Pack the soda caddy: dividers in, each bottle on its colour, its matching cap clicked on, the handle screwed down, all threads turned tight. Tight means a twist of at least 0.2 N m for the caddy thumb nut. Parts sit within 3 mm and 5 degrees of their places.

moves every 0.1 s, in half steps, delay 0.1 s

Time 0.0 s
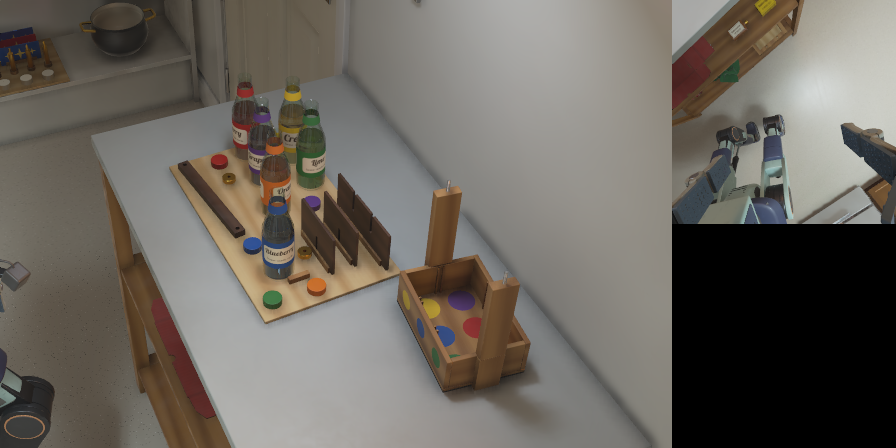C543 R390770472501600500503500400138e333659526

hold
R500494500
R500482500e500482500
R500466500e500464500
R500454500e500456500
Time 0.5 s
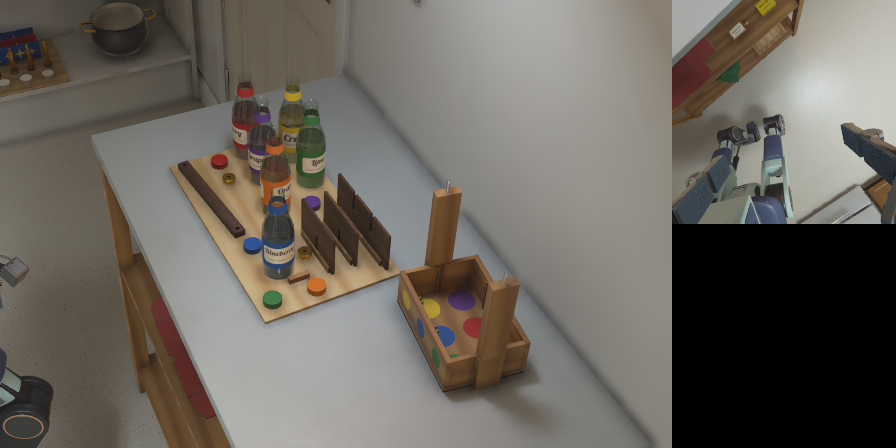C543 R390767472501600500503500400138e333657526

R500448500e496458502
R500452500e498458502
R500460500e500460500
R500466500e504460498
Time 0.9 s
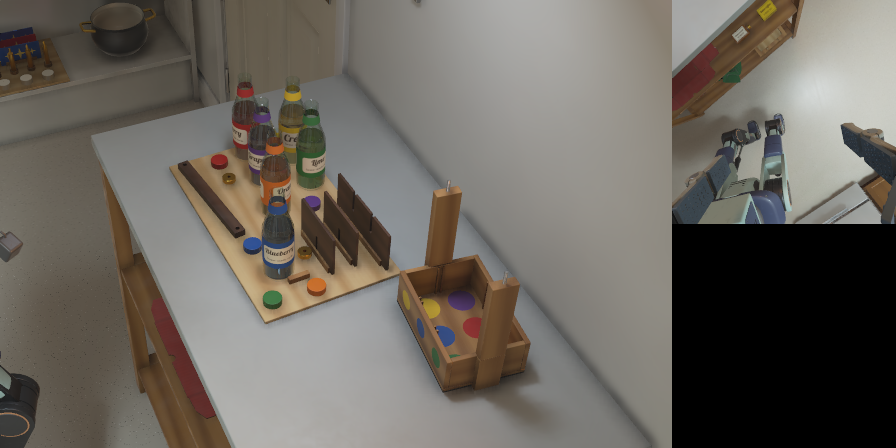C543 R390756472501600500503500400138e332648526

R500478500e506464497
hold
hold
hold
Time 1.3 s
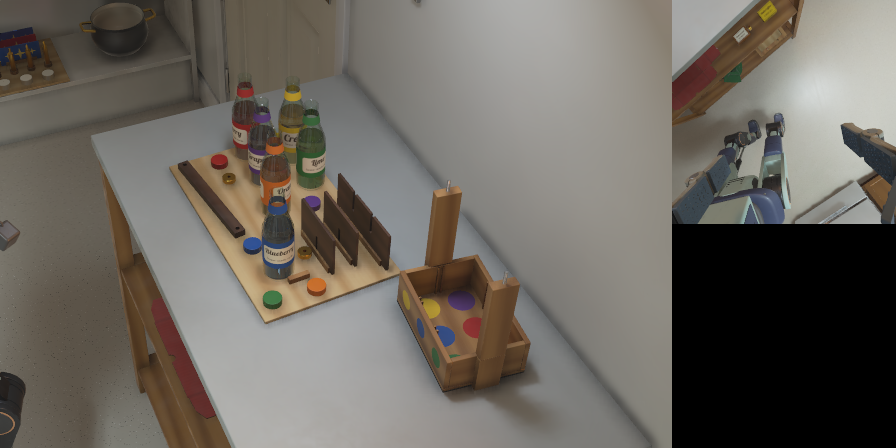C543 R390753472501600500503500400138e334641526

hold
hold
B501499501
B504495505
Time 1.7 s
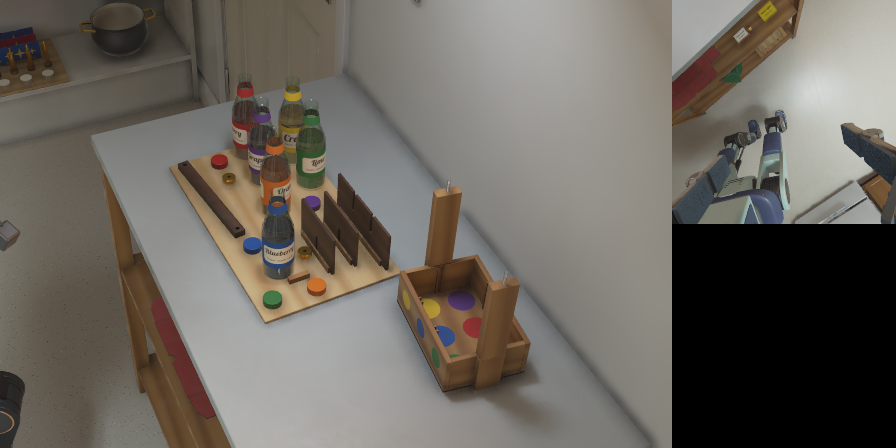C543 R390752472501600500503500400138e333641526

B509490510
B514485516
B518481521
B522476525
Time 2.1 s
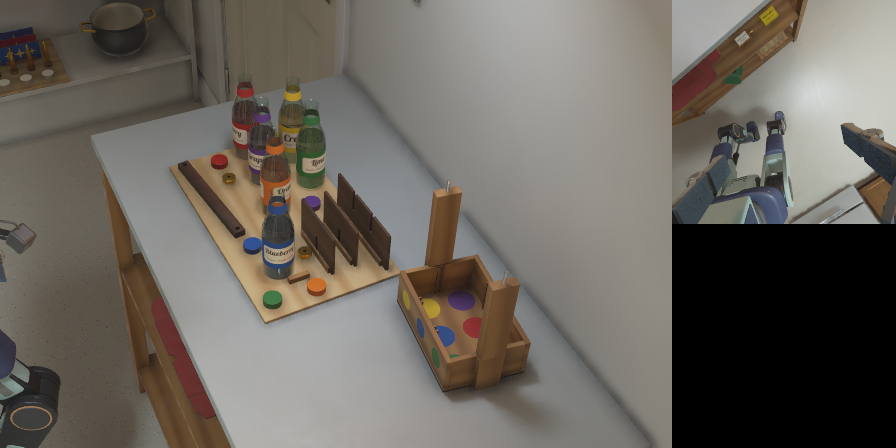C543 R397752470501600500506500400138e337641523

B526472529
B529470532
B531468535
B533466536
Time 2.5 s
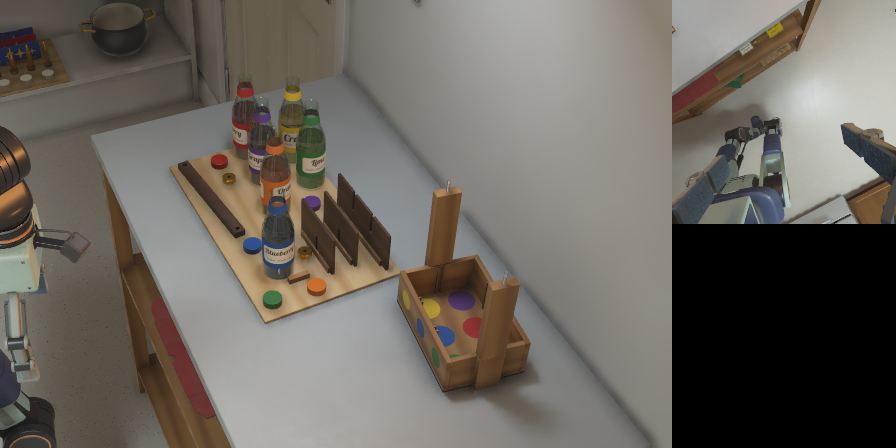C543 R414752465501600500515500401138e349641512

B534464537
B534464538
B533465538
B532467536
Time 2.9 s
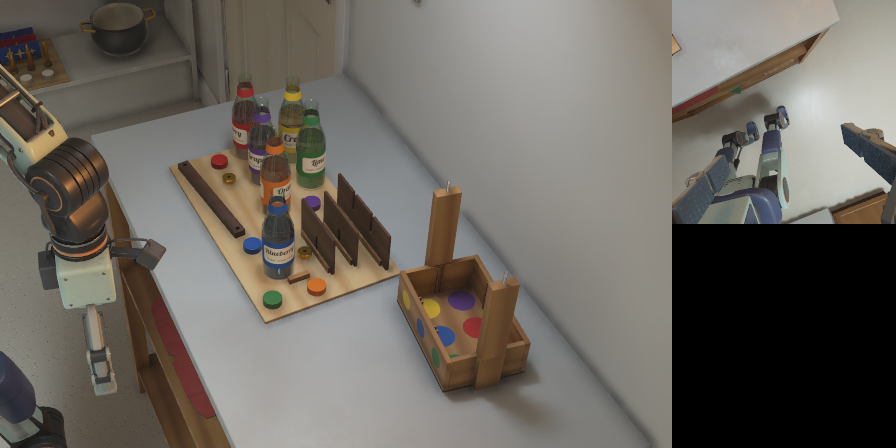C543 R436752460501600500527500404138e366641501

B531469534
B529471532
B525473528
B521477524
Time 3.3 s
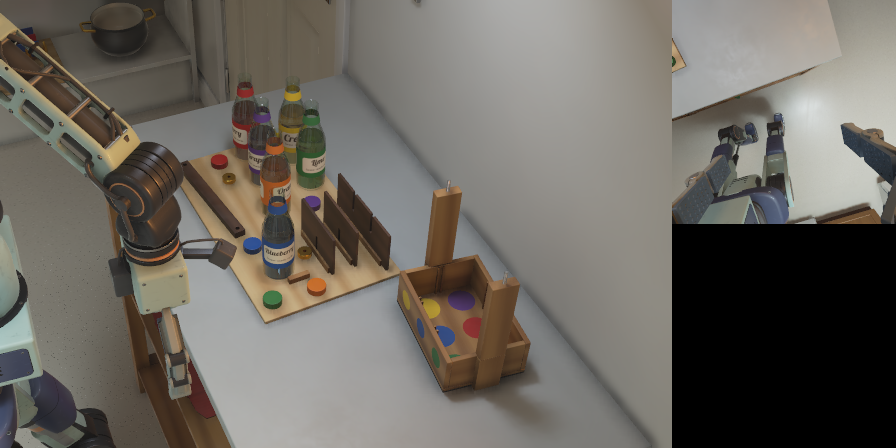C543 R456752459501600500536500407138e383641492

B517482520
B512487514
B508491509
hold
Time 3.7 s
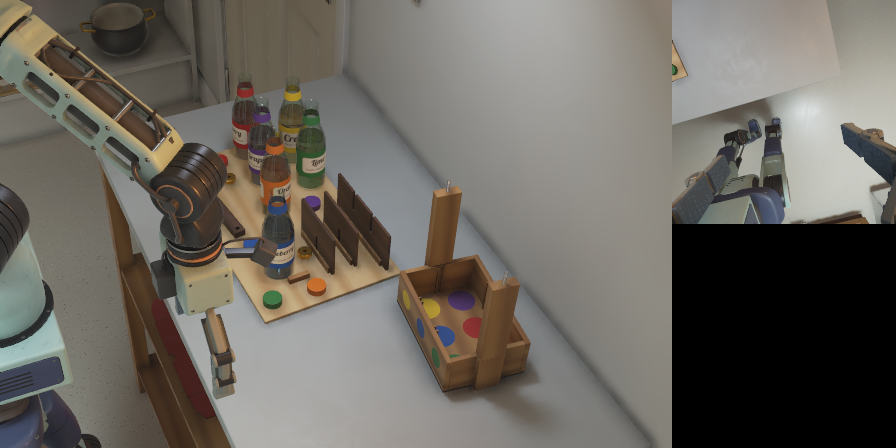C543 R467752460500600500541500409138e393641487

hold
hold
hold
hold
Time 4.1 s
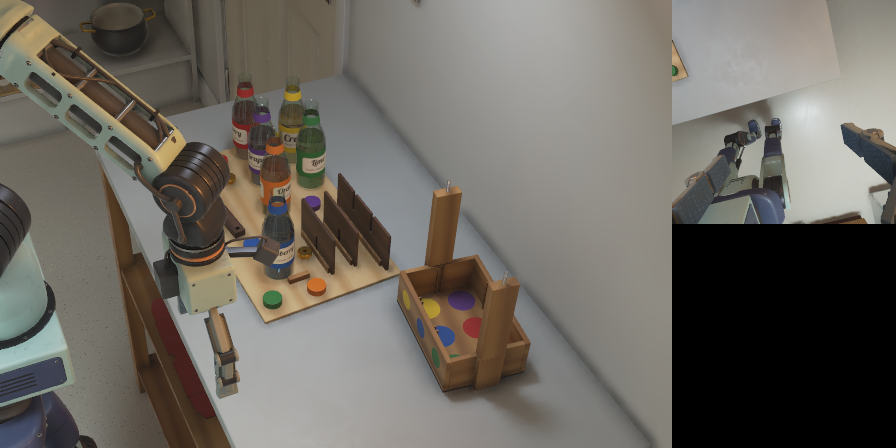C543 R467752460501600500541500409138e394641487

hold
hold
R522512519500492500460
R544526538500484500460
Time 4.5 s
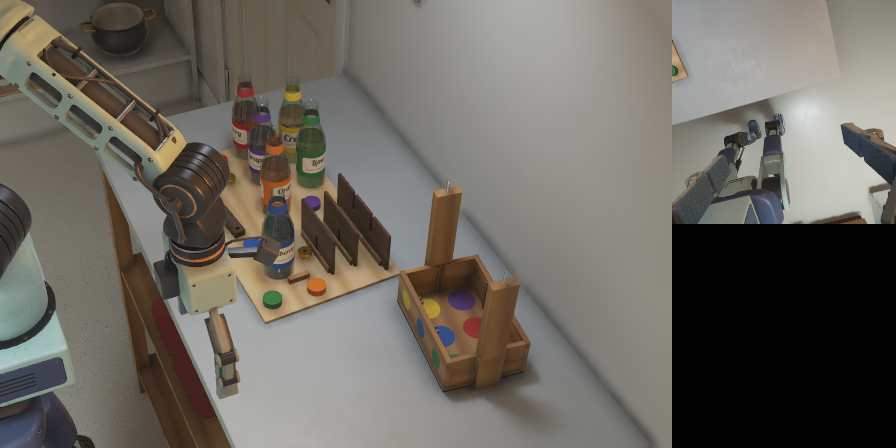C543 R468753460501600500542500409138e394641487

R557534549500476500460
R560536552500468500460
R562536554500464500460
R564538556500464498460
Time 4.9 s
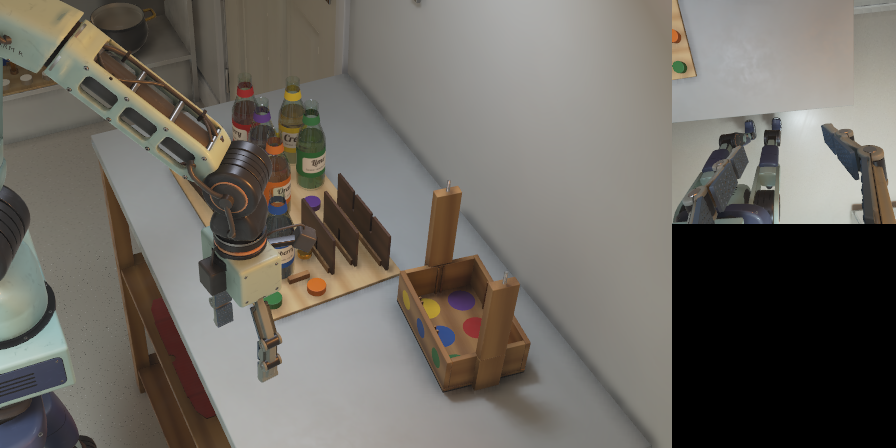C543 R480760470500600500560500420093e406643486

R565538558500464498460
R567540560500462498460
R567540558500462500469
R565538558500464498500
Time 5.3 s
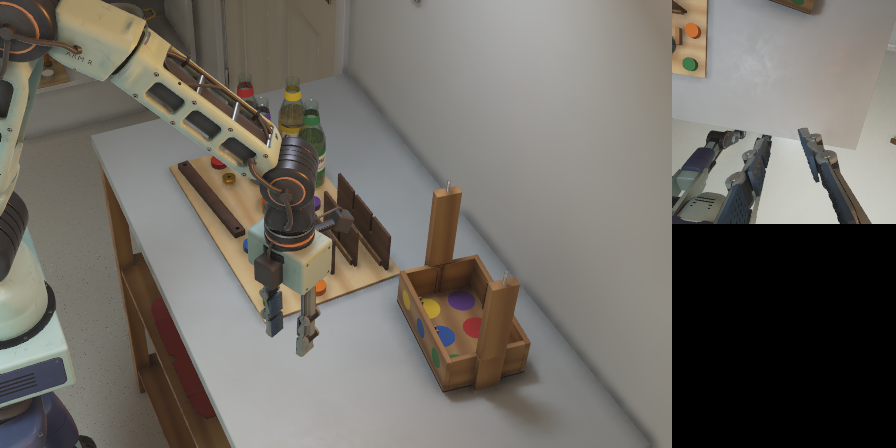C543 R494769484500600500580500440035e421647487

R564538558502464498500
R564538556502464498500
R566538556500464498500
R564538556500464498500
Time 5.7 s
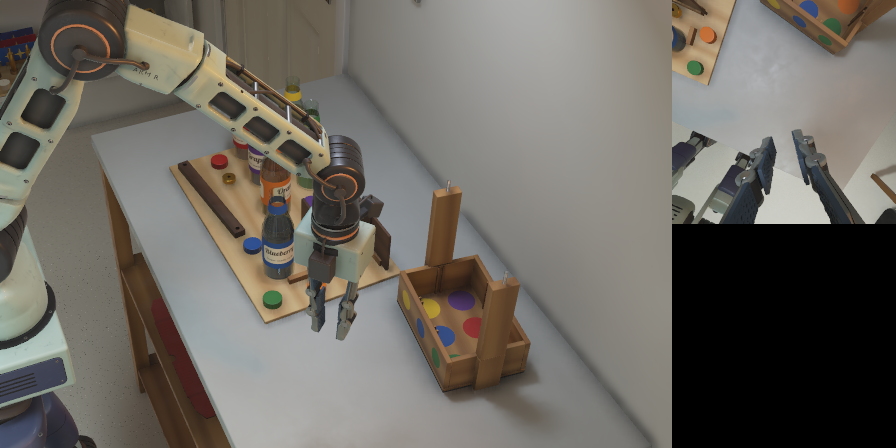C543 R509777496500600500593500463026e436654490

R565538558500464498500
R567540558500464498500
R567540560500464498500
R567540560500464498500
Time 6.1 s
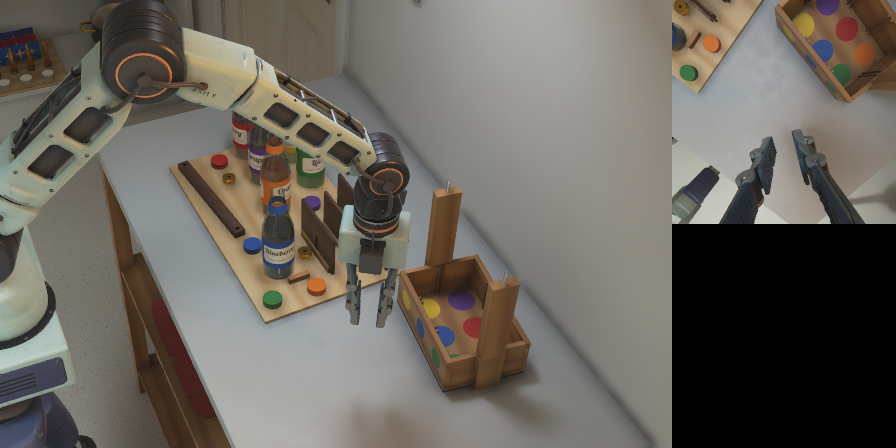C543 R523786509500600500600500490026e451664493

R564538558500464498500
R562536556502464498500
R560536554500464498500
R556534551500468498500
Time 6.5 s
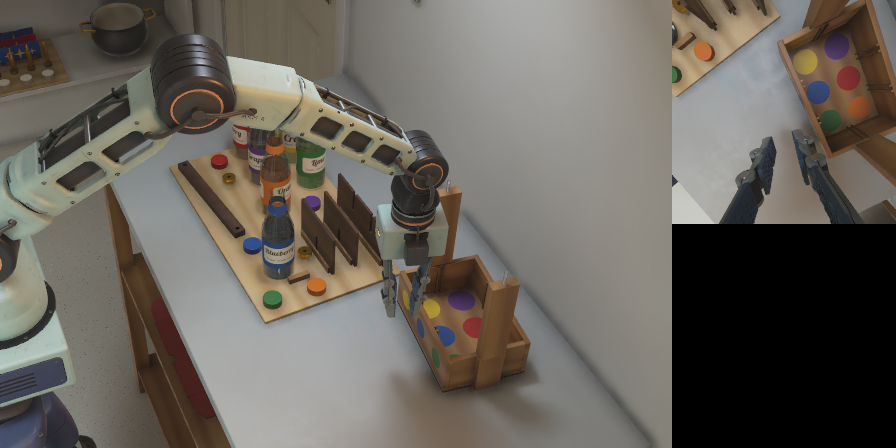C543 R537794521500600500598500517026e463678498

R547528542500478498500
R535520530500490498500
R518514516500496498500
R505508505
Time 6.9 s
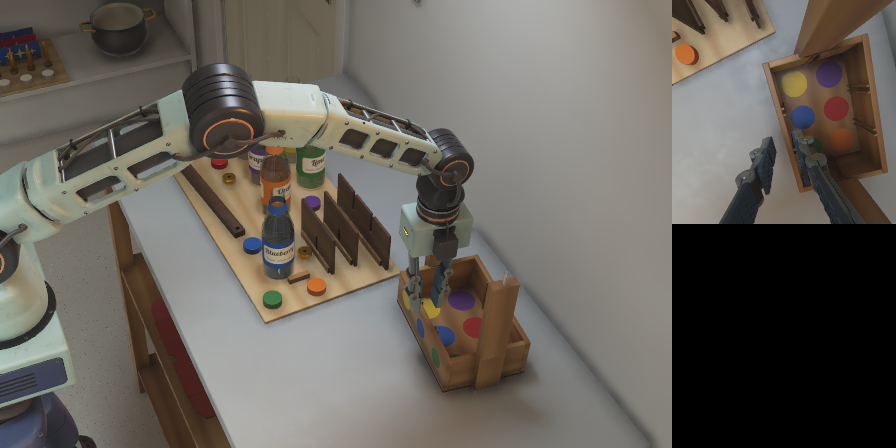C543 R546799530500600500595500531026e471691503

R500504498
R500502498
hold
hold
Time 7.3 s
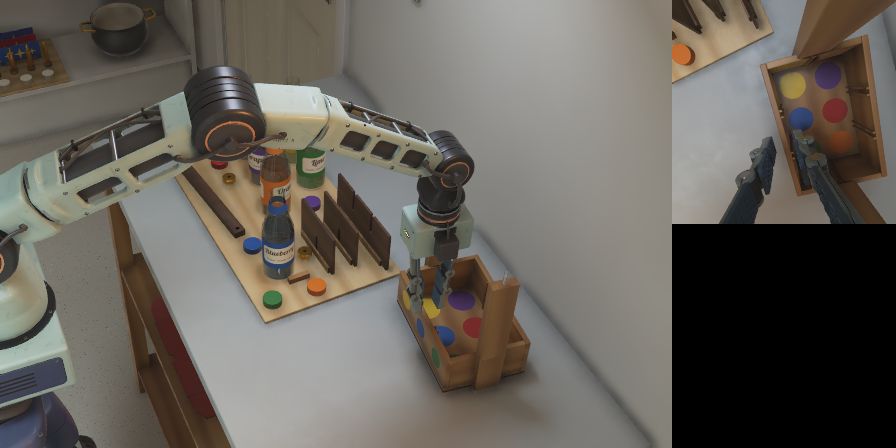C543 R546800530501600500595500531026e471692503

hold
R500512500502500502500
R498526498
R498542498
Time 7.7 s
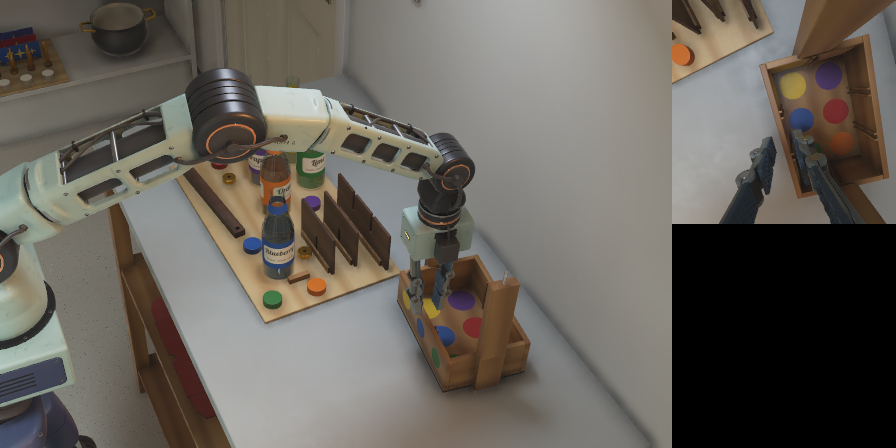C543 R546802530500600500595500531026e472693503

R500548500
R500540500
R500524500
R500510500
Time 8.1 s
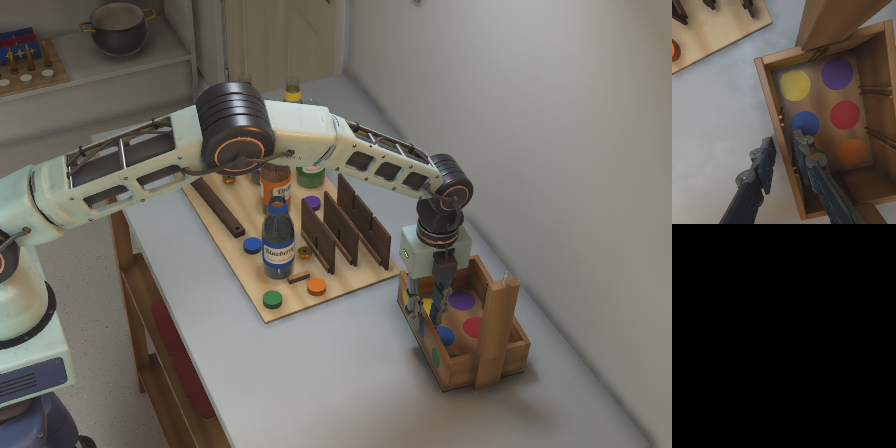C543 R546811530499600500595500531026e474698503

hold
hold
hold
R500500500500500500474
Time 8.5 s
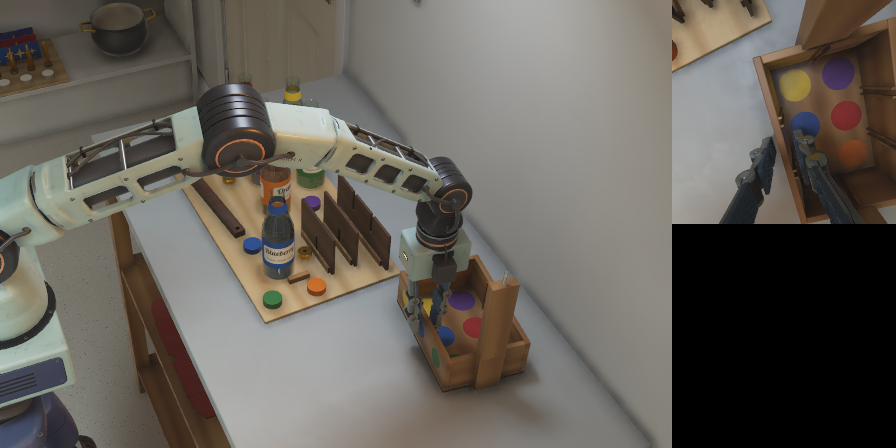C543 R546812530500600500595500531026e474699503

hold
hold
hold
hold
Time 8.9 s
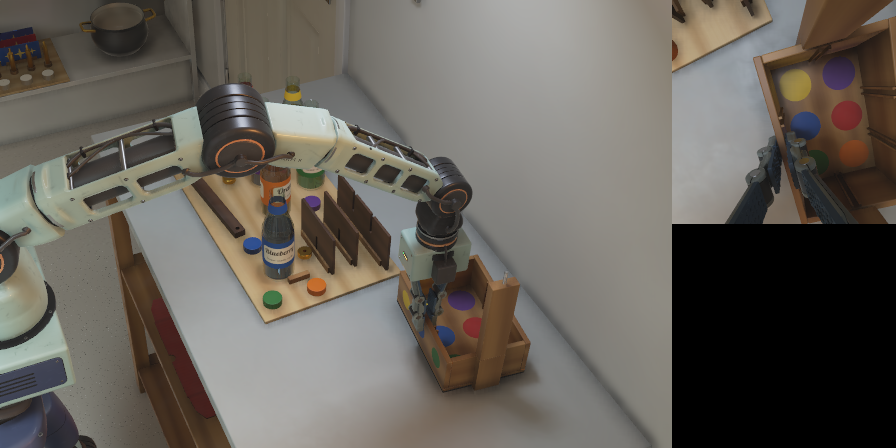C543 R546812530500600500595500531009e474699503

hold
R496498500
R488496497
R475494493
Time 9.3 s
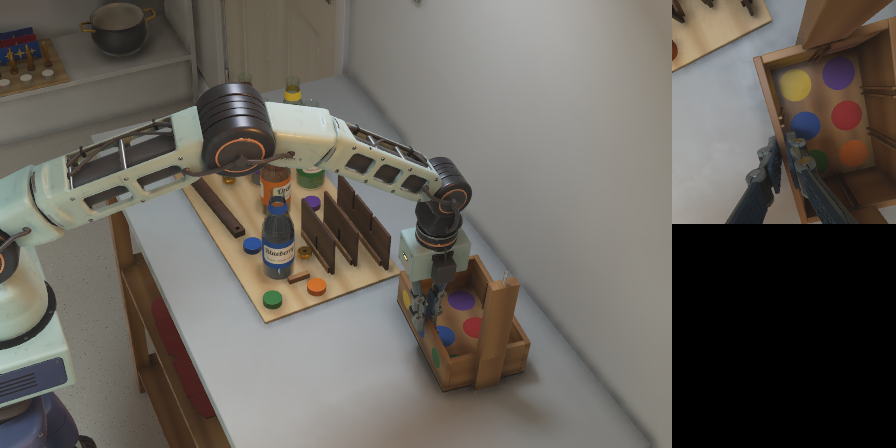C543 R546812530500600500595500531008e474699503

R457494487500500502500
R448494484
R446494483
R453496486
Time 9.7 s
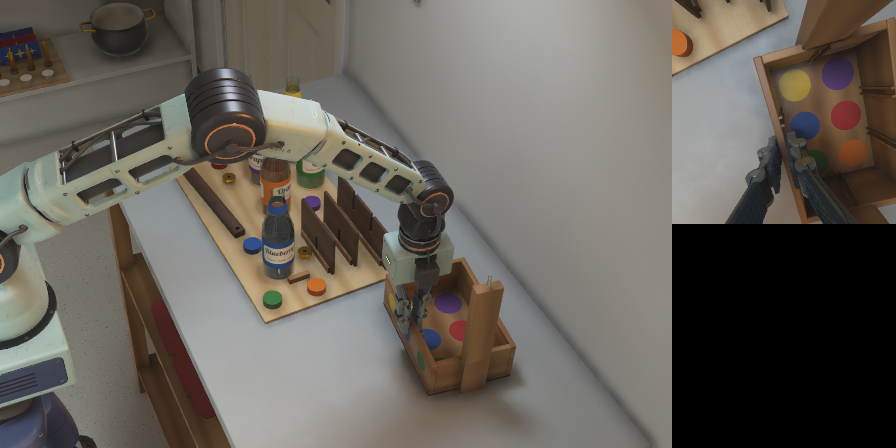C543 R539812527501600501595498531009e471692501

R463498489
R473500493
hold
R488500497
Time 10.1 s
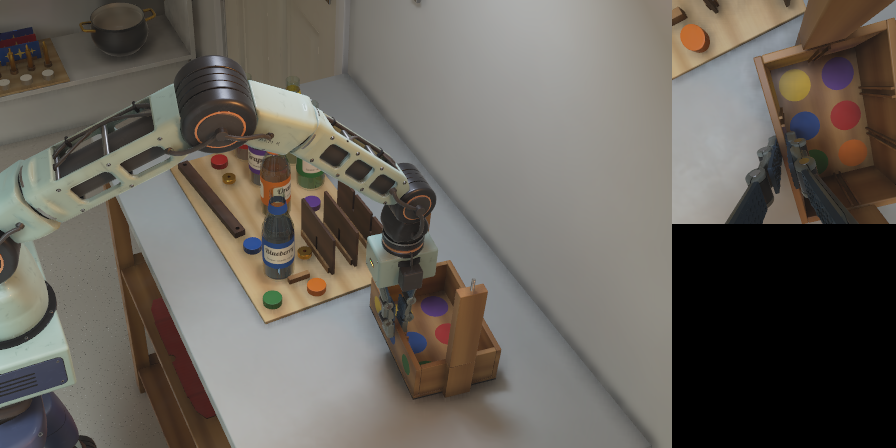C543 R533812526501600501595499531009e469687500

hold
hold
R500500500500500500500
hold
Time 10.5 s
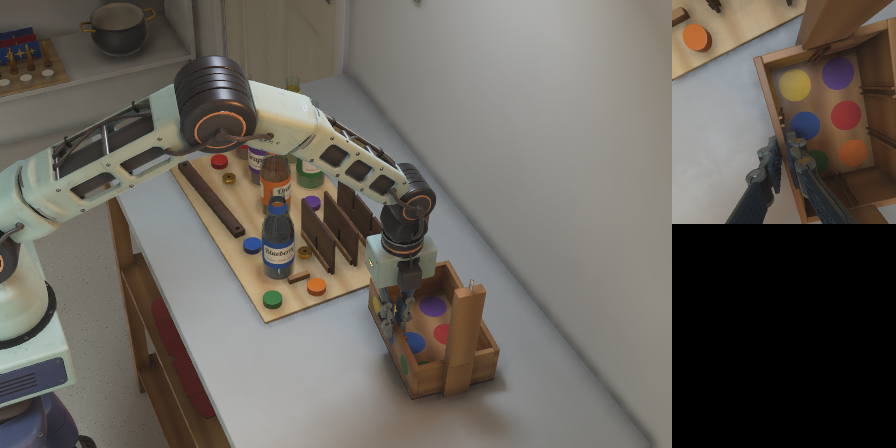C543 R533812526500600501595500531008e469687500

hold
hold
R500500500500500500517
hold
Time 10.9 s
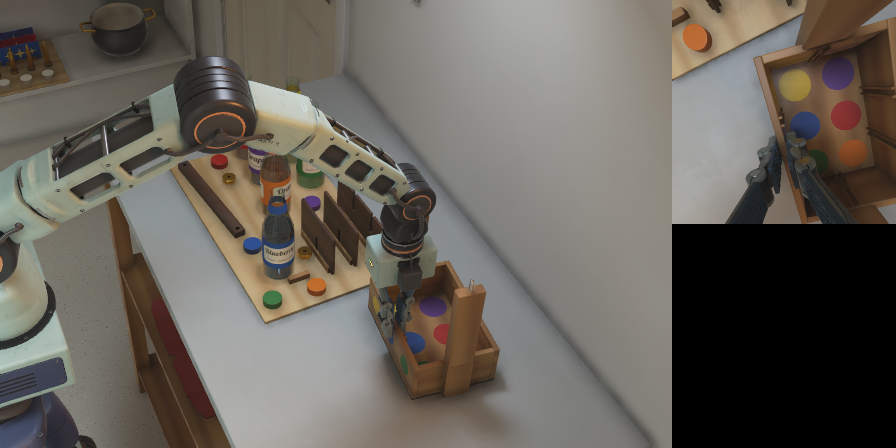C543 R533812526500600501595500531008e469687500

hold
hold
R500490500
R500466500
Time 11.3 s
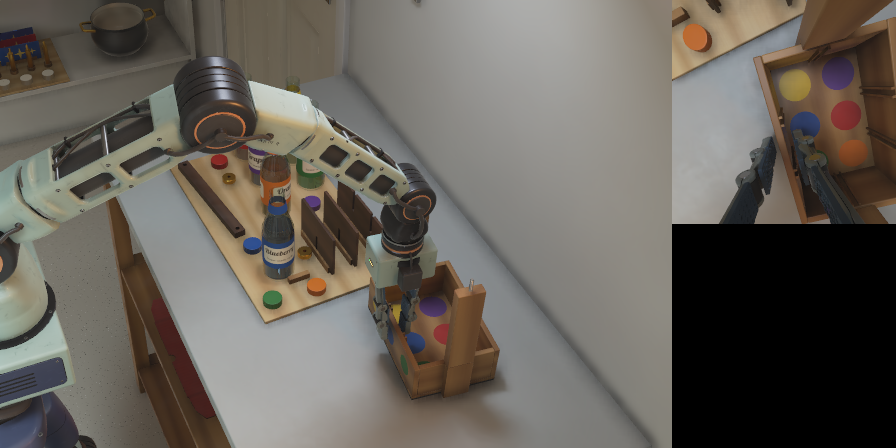C543 R533812526500600501595500531025e469687500

R498450504
R490454513500498500500
R483466528
R472472551500494500500
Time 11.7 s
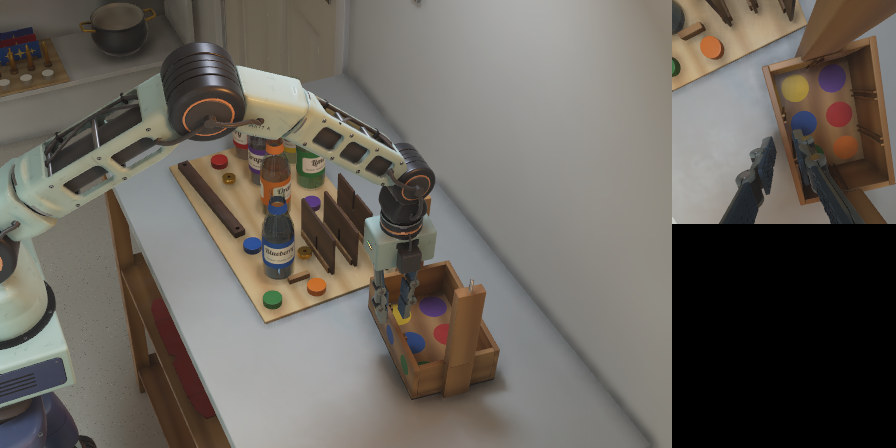C543 R532803528501600501595499532026e466682500

R465474572500492500500
R462478584500492502500
R467482593500494502500
R476488596500494500500
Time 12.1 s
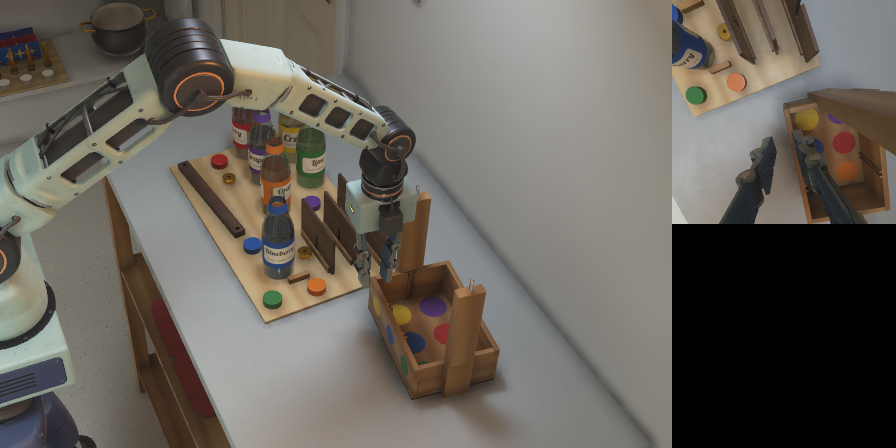C543 R524797544500600501593500537025e461678506

R482494599500492500500
R490496600500492502500
R496498602500494502500
R500498603500494500500
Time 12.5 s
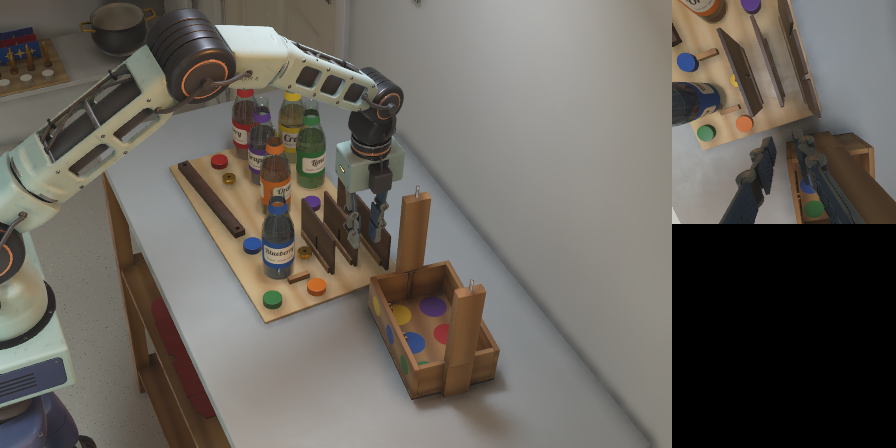C543 R521795565499600500591501542025e460681517

R500498601500494500500
R500498597500494500500
R500500585500494498500
R500500566
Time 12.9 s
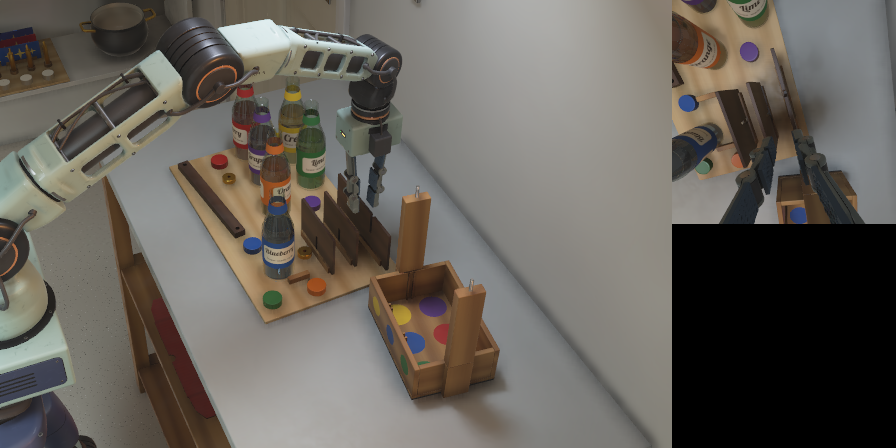C543 R521795587499600500589501546025e461692530

R499500544502498500500
R500504520
R502506504
R502504500
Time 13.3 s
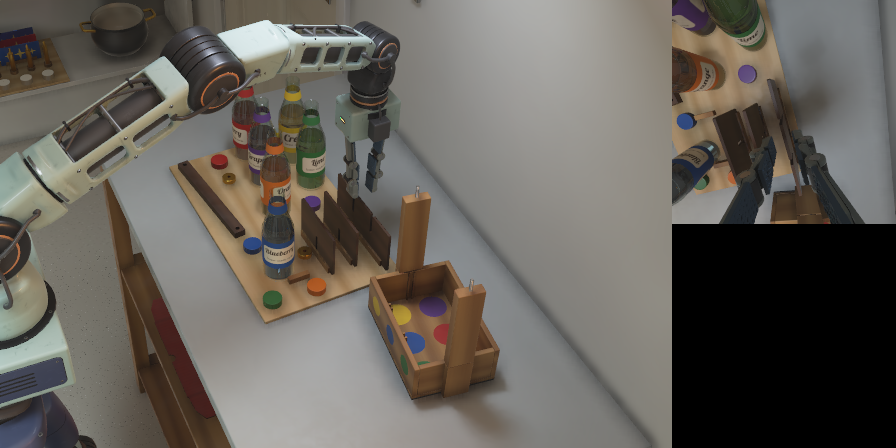C543 R520796595499600500588501547025e461699536

hold
R500502500
hold
hold
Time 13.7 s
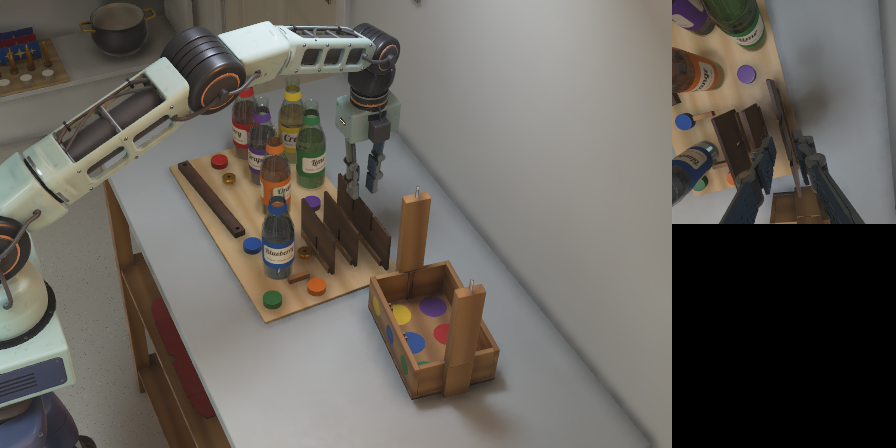C543 R520796595499600500588501547025e461699536

R500512500500500498497
R498526500
R496538498
R498542498
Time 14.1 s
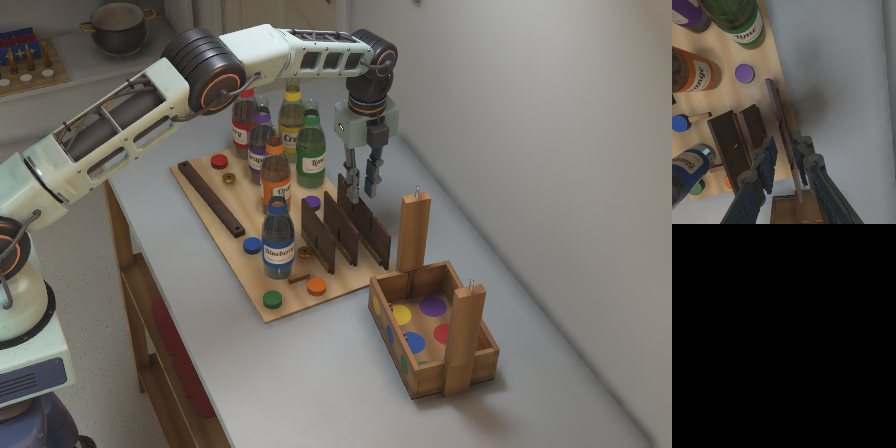C543 R520800595500600500588500547022e461700536

R500534500
R502520502
R500510500
hold
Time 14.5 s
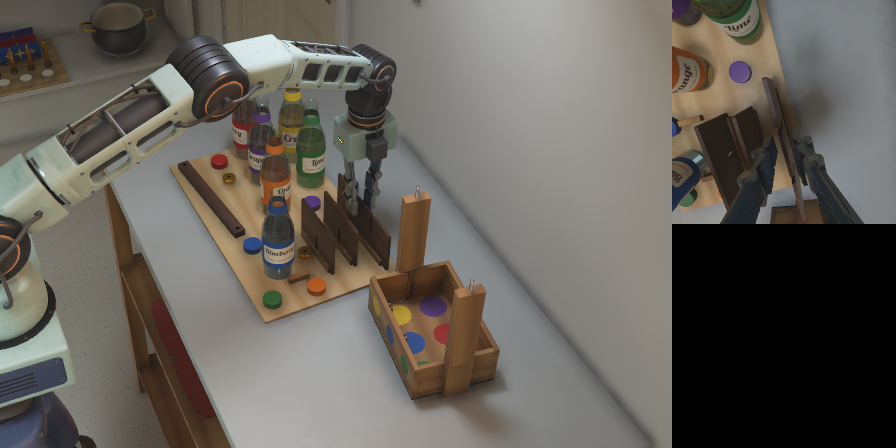C543 R520806594500600500588500547023e462703537

hold
hold
R500500500500500500477
hold
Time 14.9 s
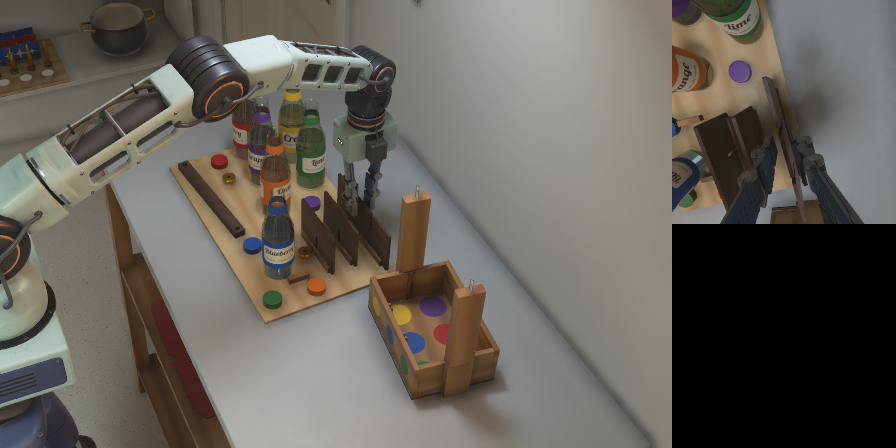C543 R520806594500600500588500547023e462703537

hold
hold
hold
hold
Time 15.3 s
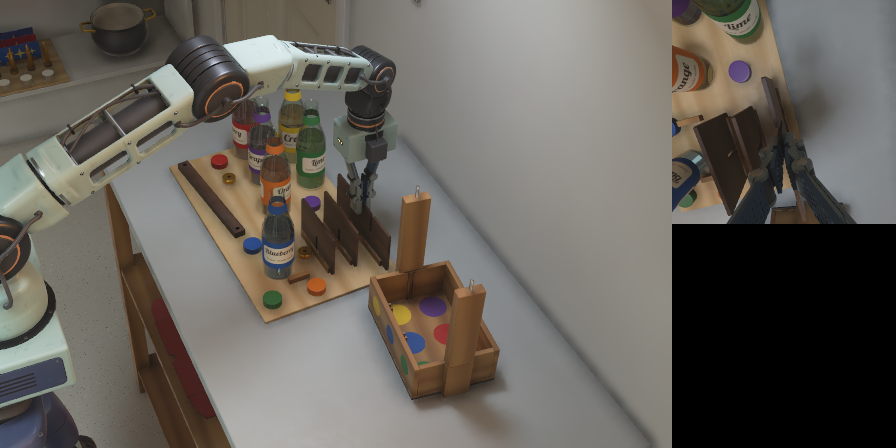C543 R520806594500600500588500547004e462703537

hold
hold
R500488500
R500466500
